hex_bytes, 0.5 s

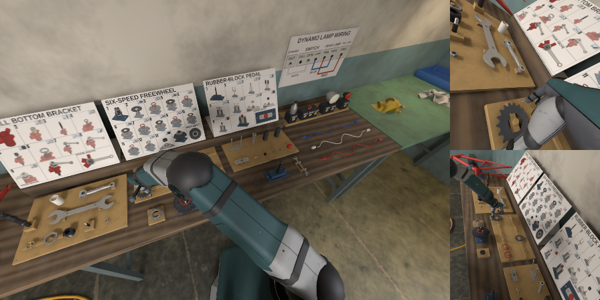R -393 756 399, -1 100 2, -84 -2 55, 62, tips 15 -6 124, 15 99 126, 7 44 74. Base. Camera 796, 0 77 64, 100 0 0

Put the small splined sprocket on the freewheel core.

8027F68B98077FD7F15AE800800800800800800800800800800800800
